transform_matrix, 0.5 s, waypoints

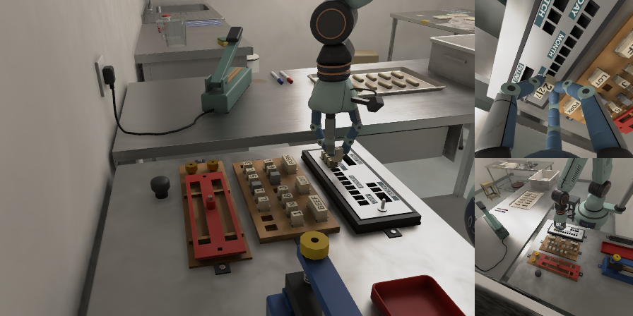R 321 -162 68, -7 0 -100, 99 10 -7, 11, tips 0 -26 149, 6 4 144, -6 4 144. Base. Camera 560 527 420, -6 -89 -46, -100 8 -3
matrix: -0.101 0.992 -0.069 0.321 0.995 0.101 -0.005 -0.162 0.002 -0.069 -0.998 0.068; gripper: 0.011; thumb: 0.000 -0.026 0.149; index: 0.006 0.004 0.144; middle: -0.006 0.004 0.144
base: 0.000 0.000 0.000

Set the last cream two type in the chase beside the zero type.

matrix: -0.067 0.993 -0.100 0.323 0.998 0.065 -0.020 -0.162 -0.013 -0.101 -0.995 0.060; gripper: 0.000; thumb: 0.000 -0.019 0.148; index: 0.001 0.000 0.140; middle: -0.001 0.000 0.141
